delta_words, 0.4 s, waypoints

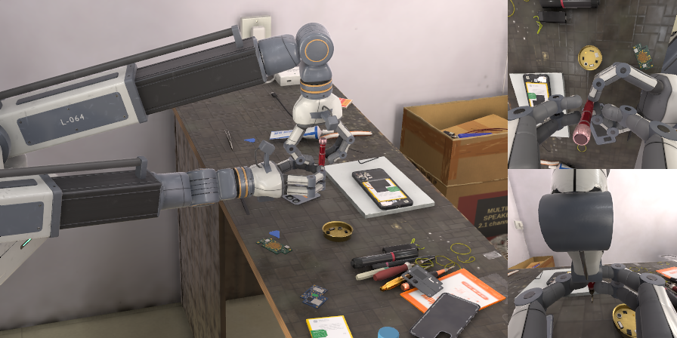R 140 766 1473, 96 0 26, 26 0 -96, 5, tips 0 -13 130, 12 9 131, -12 9 131. L 132 743 1473, 8 100 4, -96 9 -26, 25, tips 0 21 130, 12 -21 131, -12 -21 130. Camera 875, 0 46 89, 100 -1 0

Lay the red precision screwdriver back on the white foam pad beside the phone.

R right 0 close 5t500508495i500493496m500493496 L up 4 open 2t500501500i500499500m500500500
